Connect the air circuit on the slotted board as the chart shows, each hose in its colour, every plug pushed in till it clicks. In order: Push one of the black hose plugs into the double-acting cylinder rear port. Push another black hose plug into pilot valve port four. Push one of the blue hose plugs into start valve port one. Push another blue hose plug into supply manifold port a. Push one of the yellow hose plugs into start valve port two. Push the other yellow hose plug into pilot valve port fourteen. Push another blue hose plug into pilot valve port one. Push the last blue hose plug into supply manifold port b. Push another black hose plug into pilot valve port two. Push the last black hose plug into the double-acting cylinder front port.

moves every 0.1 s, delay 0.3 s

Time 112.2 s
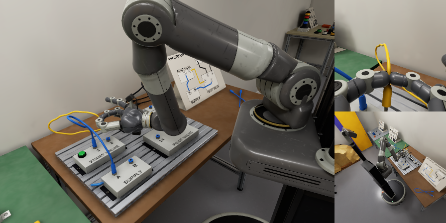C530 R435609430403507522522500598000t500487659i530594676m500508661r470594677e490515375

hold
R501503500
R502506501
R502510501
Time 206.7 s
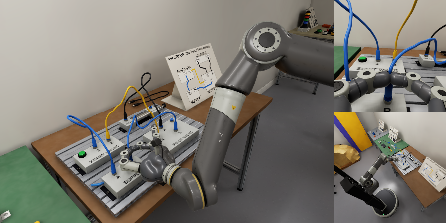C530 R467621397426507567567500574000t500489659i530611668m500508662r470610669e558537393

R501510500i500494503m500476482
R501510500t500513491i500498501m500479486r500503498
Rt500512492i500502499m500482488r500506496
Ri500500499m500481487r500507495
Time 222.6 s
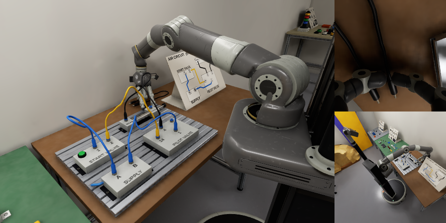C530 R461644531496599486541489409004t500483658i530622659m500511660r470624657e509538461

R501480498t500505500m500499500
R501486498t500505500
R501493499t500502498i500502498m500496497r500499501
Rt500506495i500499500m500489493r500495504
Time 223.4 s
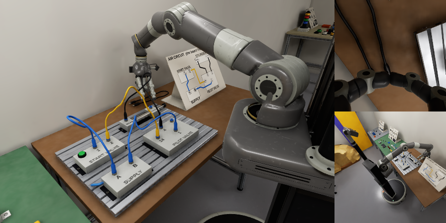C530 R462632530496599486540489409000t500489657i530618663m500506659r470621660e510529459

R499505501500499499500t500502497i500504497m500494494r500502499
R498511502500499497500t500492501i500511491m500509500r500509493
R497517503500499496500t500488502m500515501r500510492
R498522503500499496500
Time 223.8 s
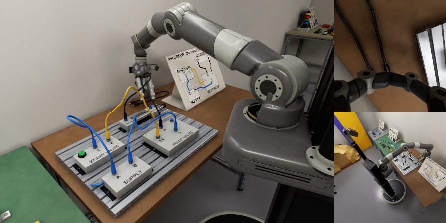C530 R461633530497599486541488410000t500488657i530615665m500506658r470616664e510531459

R499522502t500493501i500505496
R500519500500499499500
R500515499
R500511499501500500500
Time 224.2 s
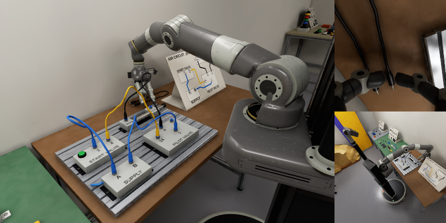C530 R461641531502599485541486410018t500478658i530621660m500519660r470624658e508542461

R501508499
R500503499
hold
hold
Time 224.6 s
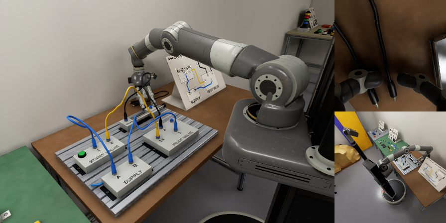C530 R461647531502599486542487410020t500477658i530625657m500521660r470624657e508544461

hold
hold
R500503499t500506500m500495500
hold
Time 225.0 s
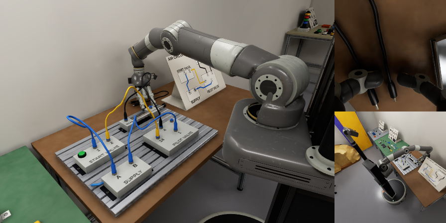C530 R461647531502599487542487410020t500477658i530625657m500521660r470624657e508544461

R500503499t500506500
Rt500504500m500495500
Rt500504500m500495500
Rt500499500m500495500
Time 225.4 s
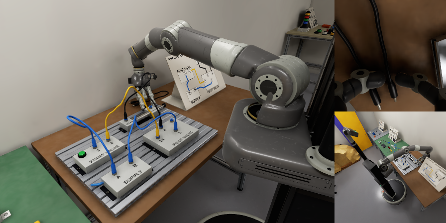C530 R461647531502599487542487410011t500482658i530625657m500516660r470624657e508544461

Rt500498500m500495500
Rm500495500
Rm500495500
Rm500495500
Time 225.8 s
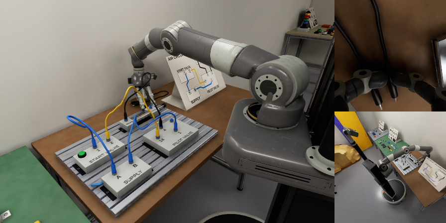C530 R461647531502599487542487410005t500483657i530625657m500511660r470624657e508544461

Rm500495500
Rt500503500i500499501m500496498
Rt500509496i500496504m500488492r500494505
Rt500515493i500493506m500481486r500493506
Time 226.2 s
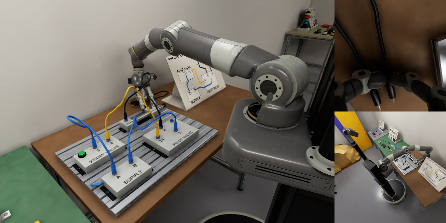C530 R461647531502599487542487410000t500482657i530625657m500505660r470624657e508544461

Rt500516492i500492507m500478484r500492506
Ri500489508r500492506
Ri500490508r500492506
Rt500515491m500477483r500492505
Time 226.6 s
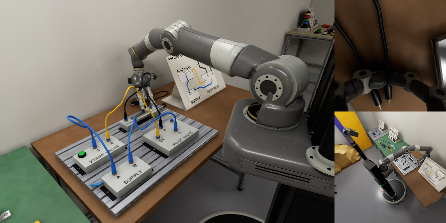C530 R461647531502599486542487410000t500484657i530620661m500505660r470619662e508544461

Ri500492506r500492505
Ri500490507r500492505
Rr500492505
Rr500492505
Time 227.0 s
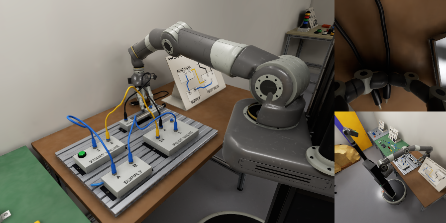C530 R461647530503599485542485410000t500485658i530617664m500505660r470614665e508546461

Rt500515491r500492505
Rr500492505
Rr500492505
Rm500476483r500492505
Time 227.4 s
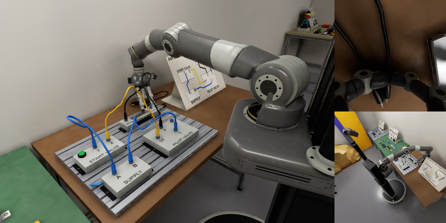C530 R461646530503599484542484410000t500485658i530614666m500505661r470611667e508546462

Rr500492505
Rr500492505
hold
Rt500516490m500476482r500492505
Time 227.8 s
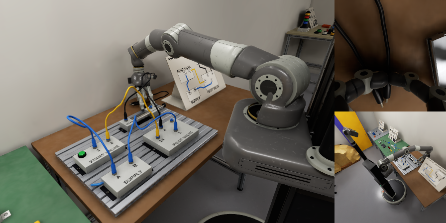C530 R461646530503599484542484411000t500485658i530613667m500505661r470610668e508547462

hold
hold
hold
hold
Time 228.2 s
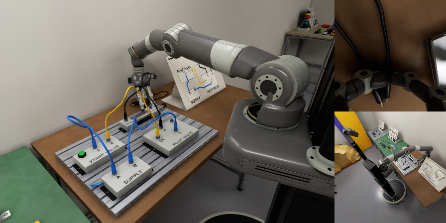C530 R461646530503599484542484411000t500485658i530613667m500505661r470610668e508547462

R499504503
R499502503
R499498503r500492505
R499493503r500492505
R500484502504499501500r500492505
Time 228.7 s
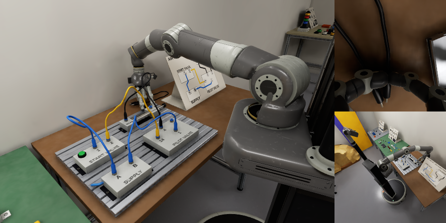C530 R461646530503599484542484411000t500485658i530612667m500505661r470609669e508546462

R500476499505498501500r500492504
R501469496505497501500
R501467495505496501500
R501469495504497500500r500497501
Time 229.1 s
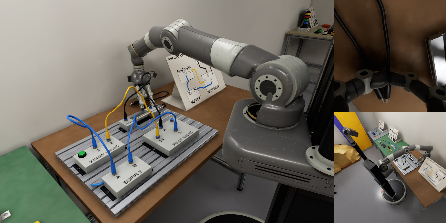C530 R461641530503599487543487410000t500485658i530604673m500505661r470601674e507537459

R502474496503498500500t500516490
R501483497502498500500
R501490498
R500495499
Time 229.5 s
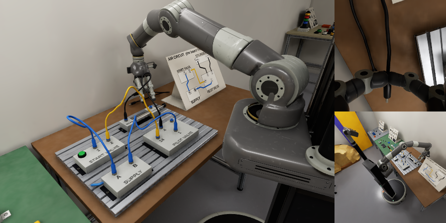C530 R462626528502600494547494412000t500485658i530603673m500505661r470595676e507522452

hold
hold
hold
R500496499500498500500m500475482
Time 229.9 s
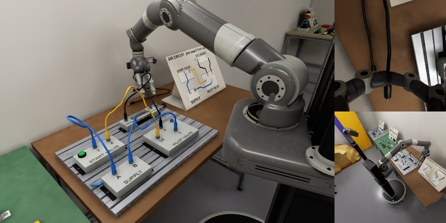C530 R462623528502600495548495412000t500485658i530603673m500505661r470594676e507520451

R501490497500496500500
R502481493500492501500
R503472490500489501500
R505461487500485501500
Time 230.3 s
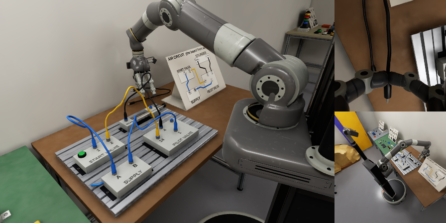C530 R462622528502600495550495414000t500485659i530603673m500505661r470594676e507518450

R506453484500482502500e517462486
R506446483500479502500
R507443483500477502500
R507442483500476501500
